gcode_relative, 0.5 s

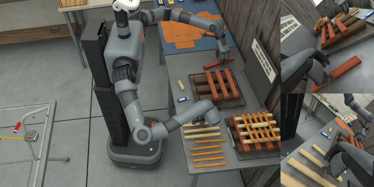R 471 -217 865, 0 0 -100, -21 98 0, 22, tips 17 27 124, 25 66 124, 6 66 125, -13 40 67. L 601 278 883, 0 0 -100, -48 88 -1, 37, tips 17 -20 124, 26 -73 124, 6 -73 125, -13 -40 67. Base. Camera 350 -1026 2100, -15 61 -77, 99 14 -9

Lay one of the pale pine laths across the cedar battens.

T1 G91 G1 X0.0 Y0.0 Z0.0 A0.0 B0.0 C0.0 S22.2
T2 G91 G1 X1.8 Y3.6 Z-11.3 A-0.3 B0.2 C-0.9 S37.2
